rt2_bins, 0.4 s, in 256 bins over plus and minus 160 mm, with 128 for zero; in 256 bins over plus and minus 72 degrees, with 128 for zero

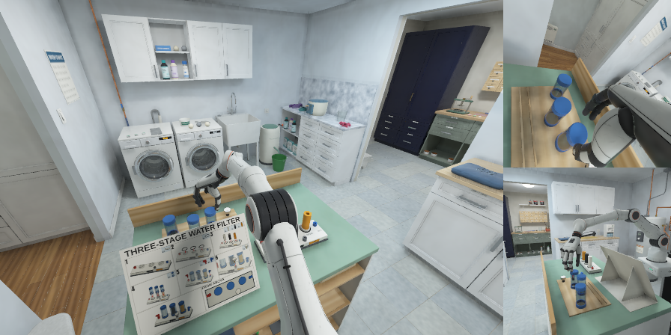R 815 194 1020, 0 1 -100, 58 81 1, 68, tips 21 22 177, 34 111 178, 9 111 178, -14 57 94, -30 55 84. Base. Camera 32 139 1644, 86 -18 -48, -20 -98 0

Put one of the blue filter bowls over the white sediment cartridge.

0 128 127 128 128 128 128 128 128 128 128 128 128 128 128 128 128 128 128 128 128 128 128 128 128 128
